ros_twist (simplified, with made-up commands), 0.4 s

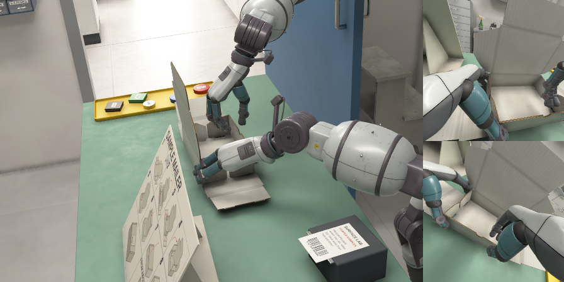R 577 -254 937, -16 2 -99, 98 -8 -16, 25, tips 21 36 153, 30 81 155, 6 81 155. L 651 -111 895, -1 -66 -75, -100 2 0, 119, tips 22 16 148, 29 -143 145, 6 -135 149. Base. Camera 1037 1036 1675, -25 -83 -50, -94 34 -9

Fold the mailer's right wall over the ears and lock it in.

right_twist: {linear: {x: -0.002, y: 0.005, z: -0.056}, angular: {x: 0.00, y: 0.02, z: -0.04}}
right_gripper: {position: 0.025}
right_thumb: {thumb_x: 0.000, thumb_y: 0.000, thumb_z: 0.000}
right_index: {index_x: 0.000, index_y: 0.000, index_z: 0.000}
right_middle: {middle_x: 0.000, middle_y: 0.000, middle_z: 0.000}
left_twist: {linear: {x: 0.000, y: 0.000, z: 0.000}, angular: {x: 0.00, y: 0.00, z: 0.00}}
left_gripper: {position: 0.119}
left_thumb: {thumb_x: 0.000, thumb_y: 0.000, thumb_z: 0.000}
left_index: {index_x: 0.000, index_y: 0.000, index_z: 0.000}
left_middle: {middle_x: 0.000, middle_y: 0.000, middle_z: 0.000}
cmd_vel: {linear: {x: 0.000, y: 0.000}, angular: {z: 0.000}}
